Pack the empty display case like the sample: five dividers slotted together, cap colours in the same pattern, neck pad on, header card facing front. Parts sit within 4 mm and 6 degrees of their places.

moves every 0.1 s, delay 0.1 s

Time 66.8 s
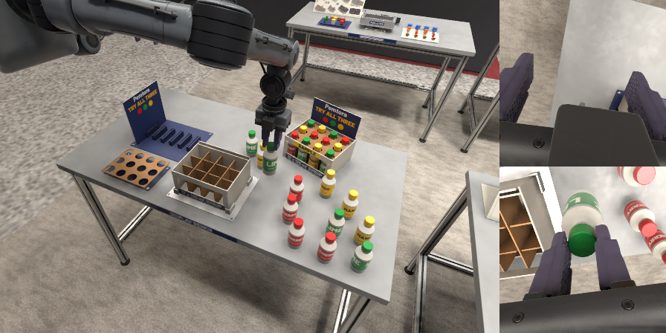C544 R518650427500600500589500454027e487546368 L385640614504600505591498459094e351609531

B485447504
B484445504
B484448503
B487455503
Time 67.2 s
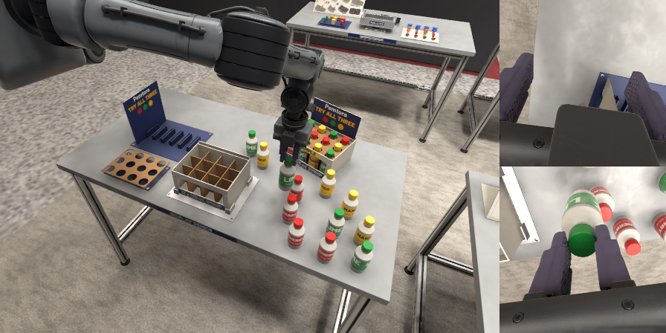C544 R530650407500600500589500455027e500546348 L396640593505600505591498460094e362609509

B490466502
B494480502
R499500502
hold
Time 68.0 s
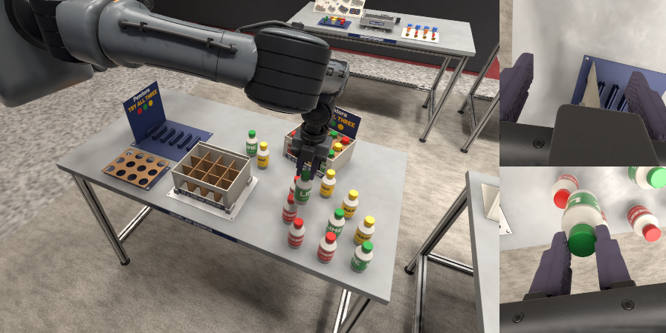C544 R537650397500600500590500456027e506546340 L401640582504600505592498460094e367609501

R494492502
R487485505
R474484511
R461487516
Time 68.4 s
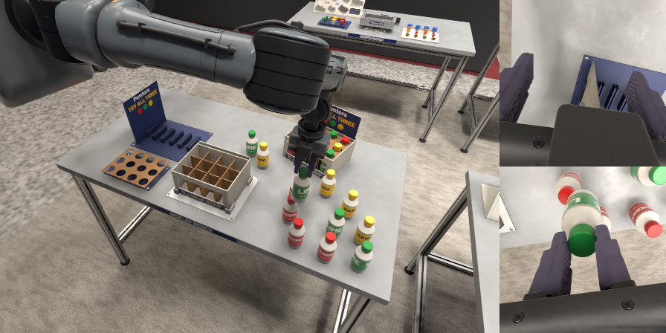C544 R533646399500600500590500455027e505545339 L401640582504600505592498460094e367609501

R454491518
R452495518
R452498518
R452499519500501501500
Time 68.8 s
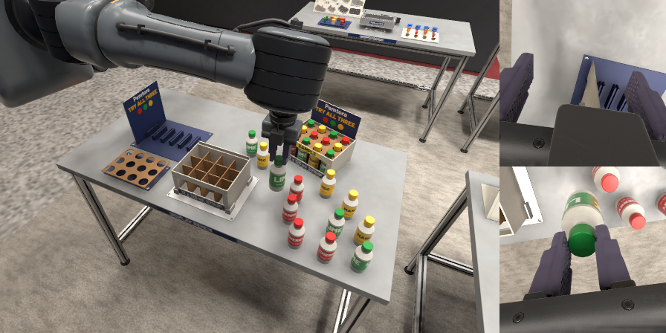C544 R513643407501600500590499455027e507545341 L401640582504600505592498460094e367609501

R452500519e508501525
R452500519e509499529
R452499519
R452500518500500500500
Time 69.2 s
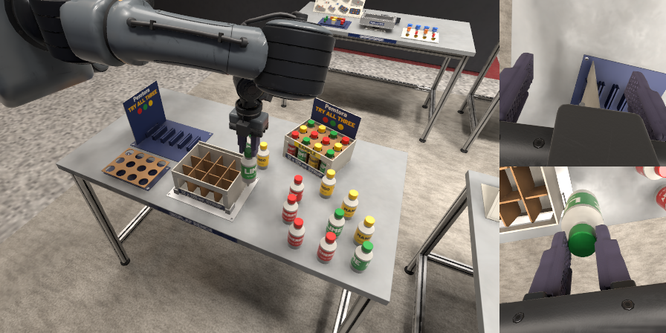C544 R492643417500600500589500455027e511546354 L401640582504600505592498460094e367609501

R452501518
R452502518e504503551
R452503519e500500559
R454506518500501501500e495505558
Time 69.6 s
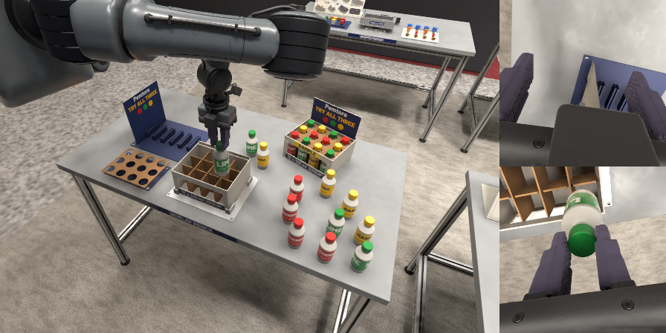C544 R471644425501600500589499455027e513548377 L401640582504600505592498460094e367608501

R459512515e491513551
R466516512e489516542
R479516508500500500500
R490514505
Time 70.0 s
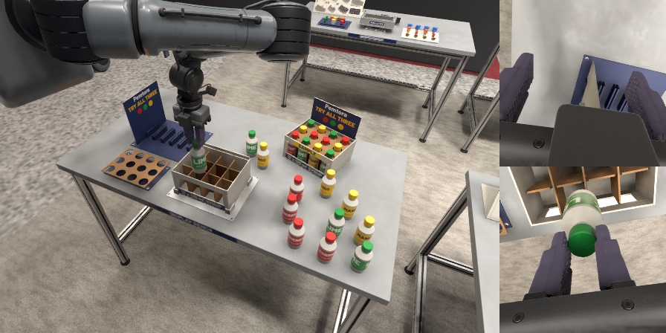C544 R455649433500600500589500454027e510554395 L401640582504600505592498460094e367608501

R497508501
hold
hold
hold
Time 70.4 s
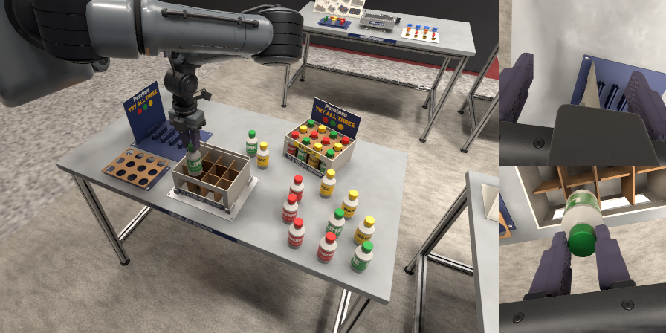C544 R453652433500600500589500454027e510556396 L401640582504600505592498460094e367608501

R500501500
R500502500500500499500
R500505500
R500508500
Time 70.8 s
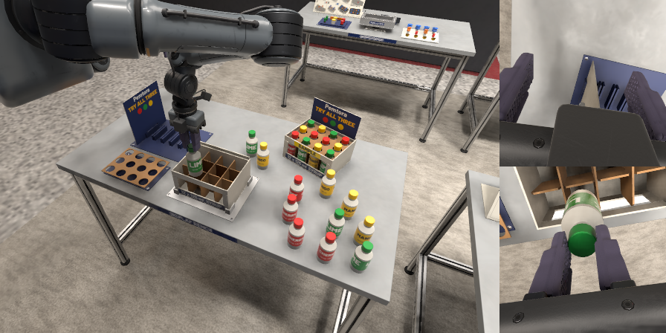C544 R453654433501600500589499454027e509556397 L401640582504600505592498460094e367608501

R500509500
R500512500
R500520500
R500529500
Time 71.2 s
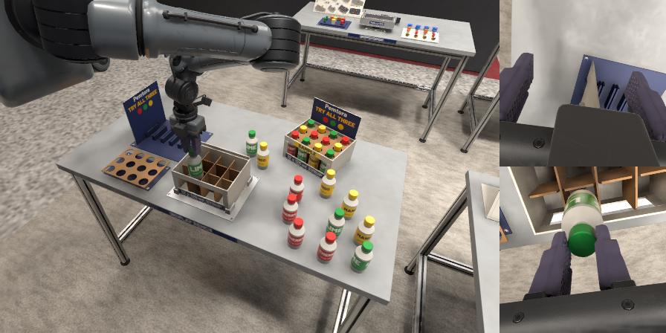C544 R453660433501600500589499454027e509561397 L401640582504600505592498460094e367608501

R500536500
R500538500
R500533500
R500524499
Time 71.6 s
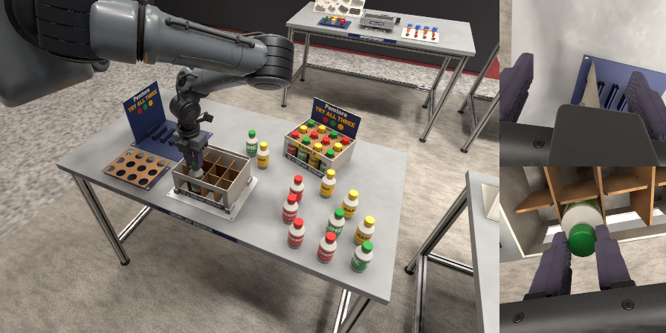C544 R453676433501600500589499454027e506570396 L401640582504600505592498460094e367608501

R500514500e498505502
R500506500
hold
R500500500
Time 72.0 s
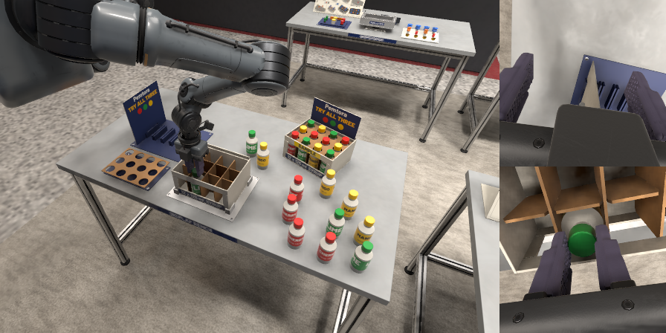C544 R453680433501600500589499454027e505572397 L401640582504600505592498460094e367609501

hold
hold
hold
hold
R500500500500500500523
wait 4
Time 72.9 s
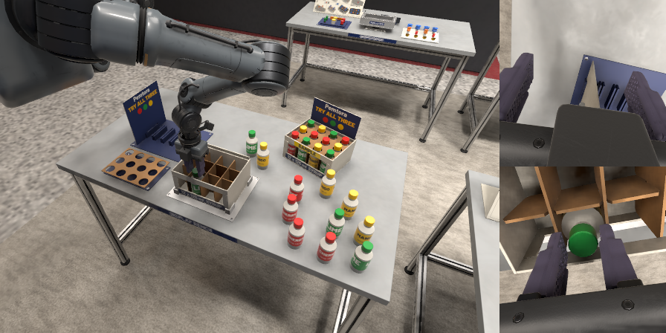C544 R453680433501600500589499454048e505572397 L401640582504600505592498460094e367609501

hold
R502495502
R507487505
R518483511
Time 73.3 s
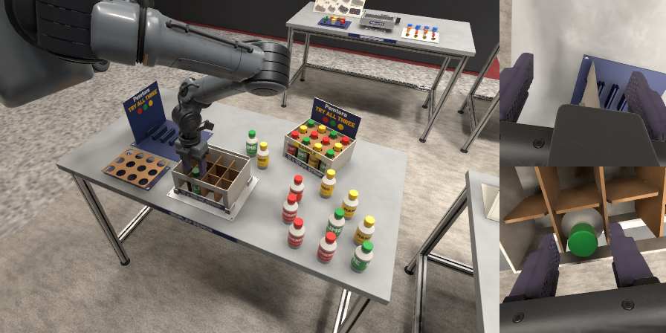C544 R454679434501600500589499454050e506570396 L401640582504600505592498460094e367609501

R531484520
R540488526
R543492528
R544496528
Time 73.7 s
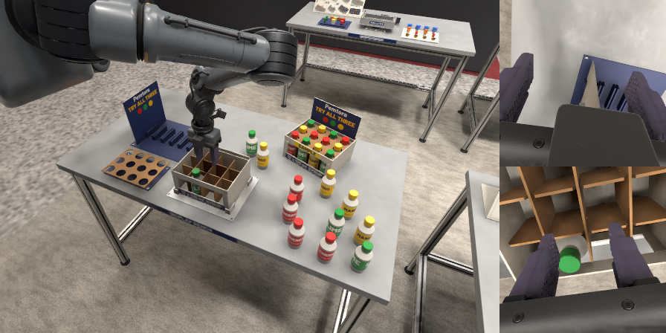C544 R468672442501600500589499454050e509563394 L401640582504600505592498460094e367609501

R544498529e501489506
R544499529
R544500530
R544502529
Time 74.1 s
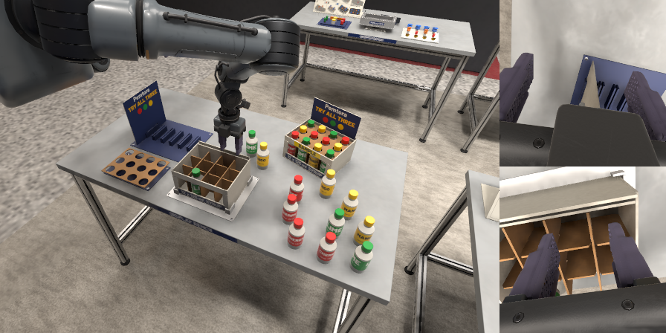C544 R489672454501600500589499454050e508560398 L401640582504600505592498460094e367609501

R543504529
R540506527
R536510524500500500500
R527513517
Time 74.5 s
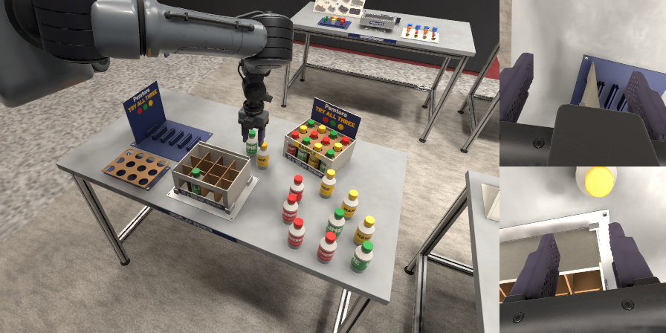C544 R507674466500600500589499454050e504562408 L401640582504600505592498460094e367609501

R516514510501500500500
R507511504
R503506501
R501501501
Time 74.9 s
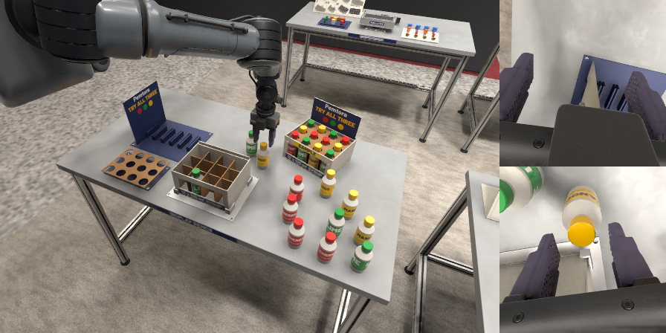C544 R514679469500600500589500454050e502565411 L401640582504600505592498460094e367609501

hold
hold
R500506501500500500460
R500511501500500500460
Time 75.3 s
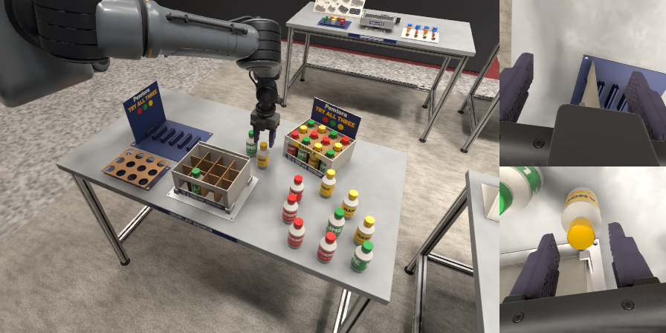C544 R514679470500600500589500454050e501566412 L401640582504600505592498460094e367609501

R499508500500500500460
hold
R500500500500500500460
R500500500500500500471
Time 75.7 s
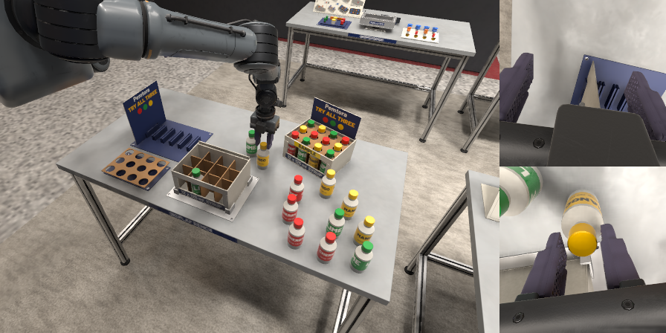C544 R514682470500600500589500454027e501567412 L401640582504600505592498460094e367609501

hold
hold
R500499500
R500496500
R500486501
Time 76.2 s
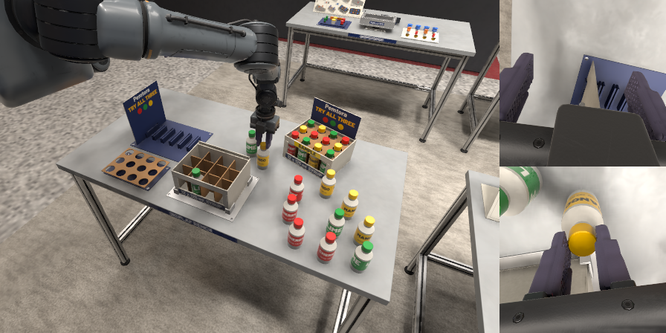C544 R514682470500600500589500454027e501567412 L401640582504600505592498460094e367609501

R499475500
R496461499
R490452497e515468486
R482451495
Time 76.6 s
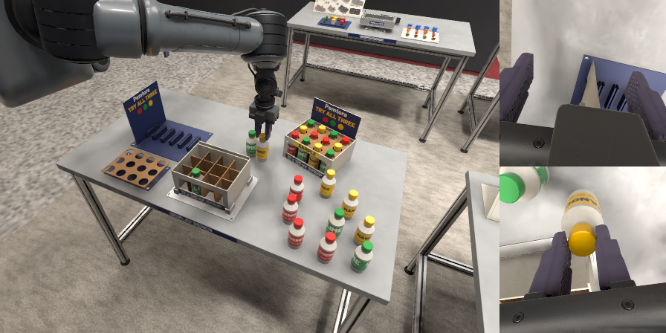C544 R511666469500600501589500454027e506556407 L401640582504600505592498460094e367609501

R473456491
R463464488
R457472486
R452482484
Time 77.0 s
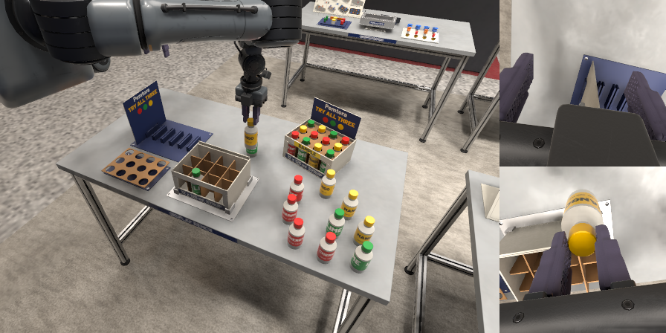C544 R496650465501600501589500454027e510548400 L401640582504600505592498460094e367609501

R449491484
R447497483e497502507
R447499483e495502512
R448501483
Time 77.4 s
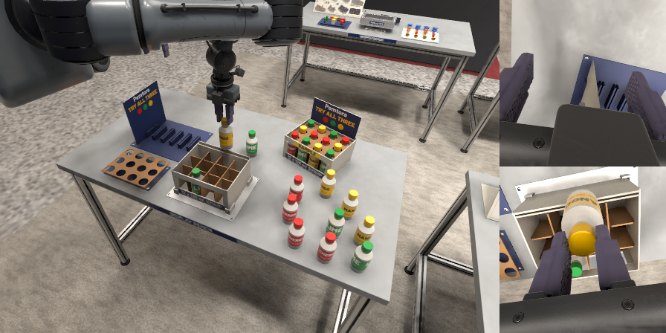C544 R473647459501600500589500454027e509548402 L401640582504600505592498460094e367608501

R449503484e491504520
R453505485e488500525
R459507487e487502525
R471509490
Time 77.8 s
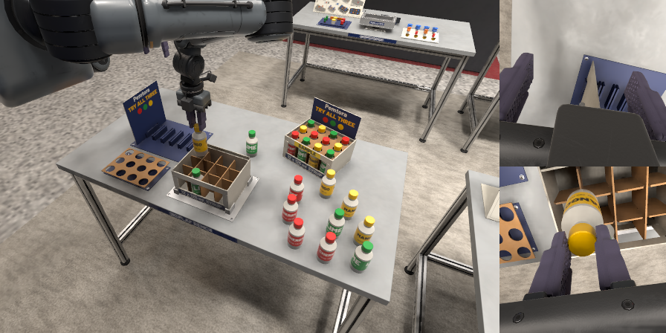C544 R452650453500600500589500454027e505550412 L401640582504600505592498460094e367609501

R483509494
R493506498
R498502500
hold
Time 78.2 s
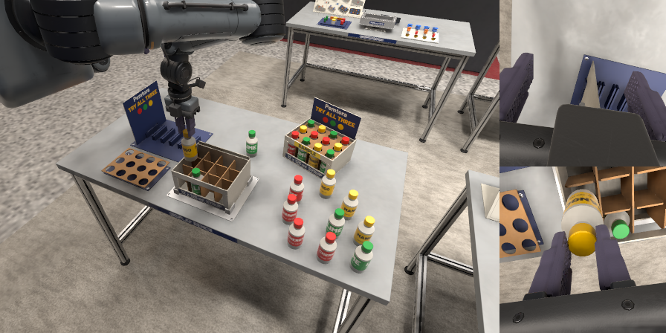C544 R447652451500600500589500454027e503552415 L401640582504600505592498460094e367609501

hold
R500500500
R500502500500500499500
R500505499
R500508500
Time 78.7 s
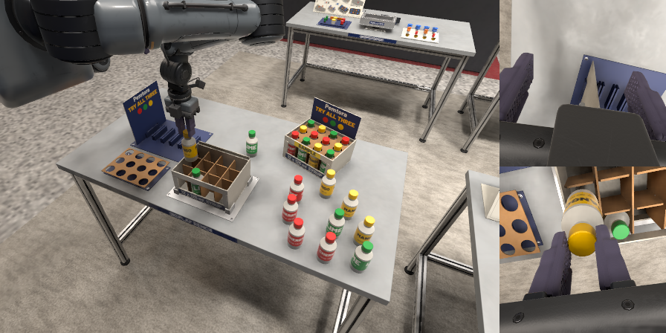C544 R447654451501600500589499454027e503553415 L401640582504600505592498460094e367609501

R500509500
R500512500
R500520500
R500529500
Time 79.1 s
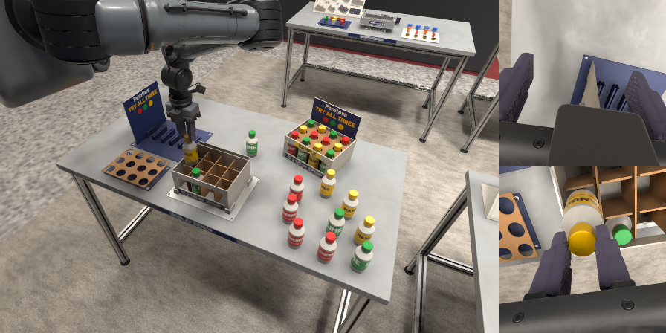C544 R448660451501600500589499454027e502557415 L401640582504600505592498460094e367609501

R499536500
R500538500
R500533500
R500524500
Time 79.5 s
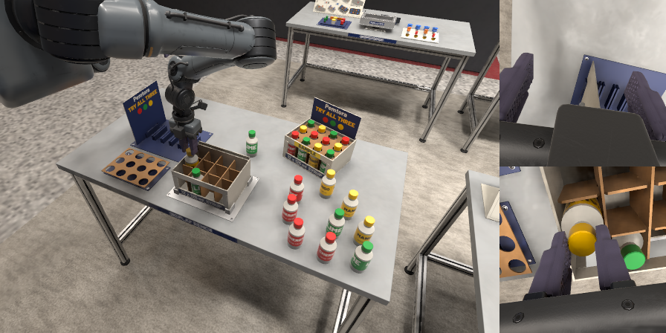C544 R447676451501600500589499454027e499568416 L401640582504600505592498460094e367609501

R500514500
R500506500
R501502500
hold
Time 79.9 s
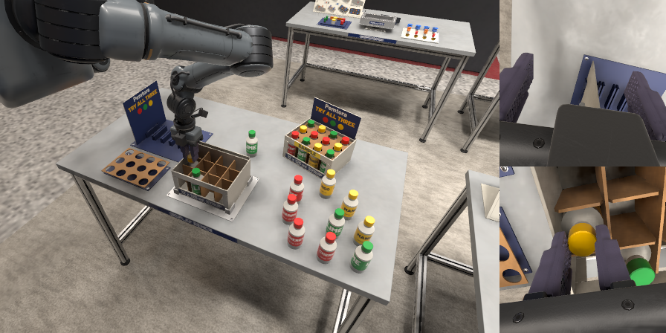C544 R447680451501600500589499454027e498570415 L401640582504600505592498460094e367609501

hold
hold
R500500500500500500523
hold
hold
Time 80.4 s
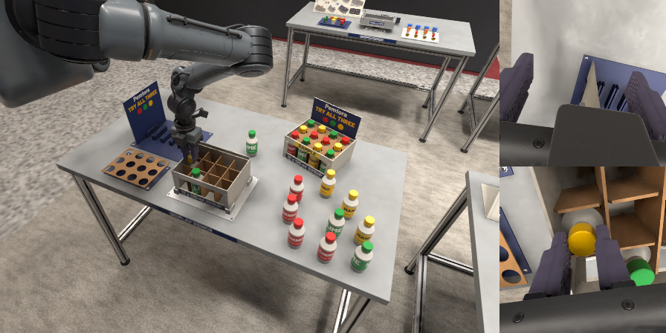C544 R448680451501600500589499454034e498570415 L401640582504600505592498460094e367609501

hold
hold
hold
R502495498
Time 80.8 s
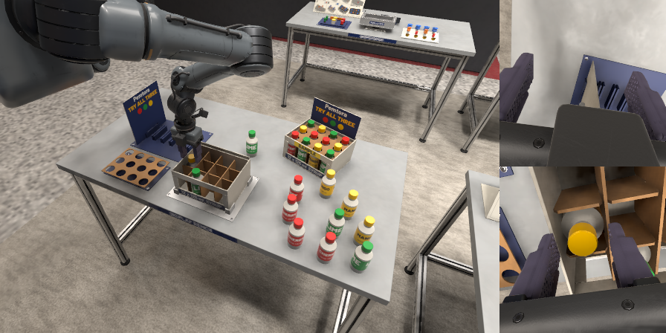C544 R448680451501600500589499454050e498570415 L401640582504600505592498460094e367609501

R507487496e508488495
R520483490e515482485
R534484482e522480471
R544488476e525480460
